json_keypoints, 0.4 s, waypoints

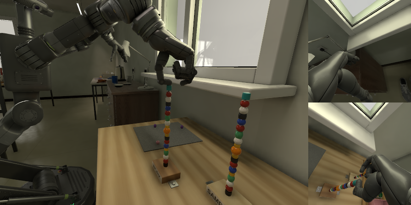R 283 -781 265, 1 -5 -100, 81 -58 4, 10, tips 17 30 105, 17 66 108, 7 44 74, -9 40 65, -22 39 59. L 496 -85 363, 0 0 -100, -100 0 0, 96, tips 15 12 123, 21 -106 124, 4 -106 125, -13 -107 122, -28 -104 102. Camera -2 -1010 315, 65 72 -25, 74 -67 2
{"right": {"points": [281.9, -774.1, 385.1, 271.0, -771.8, 264.7, 295.5, -789.5, 266.0], "thumb": [16.8, 29.6, 104.6], "index": [17.4, 65.8, 108.3], "middle": [6.7, 43.7, 73.9], "ring": [-9.4, 40.1, 65.4], "little": [-21.6, 39.5, 59.5]}, "left": {"points": [495.7, -85.0, 482.7, 437.5, -84.9, 362.8, 553.5, -84.9, 362.6], "thumb": [15.1, 12.0, 123.1], "index": [21.1, -105.7, 124.2], "middle": [4.0, -106.2, 125.3], "ring": [-12.5, -106.9, 121.6], "little": [-28.1, -104.4, 102.2]}}

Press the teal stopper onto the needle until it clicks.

{"right": {"points": [281.1, -775.0, 374.5, 269.4, -771.6, 254.0, 296.2, -791.0, 255.4], "thumb": [18.8, 26.3, 108.9], "index": [17.4, 65.8, 108.5], "middle": [6.7, 43.8, 74.1], "ring": [-9.5, 40.0, 65.1], "little": [-21.5, 39.5, 59.6]}, "left": {"points": [496.6, -85.3, 482.5, 438.5, -85.2, 362.6, 554.5, -85.2, 362.5]}}
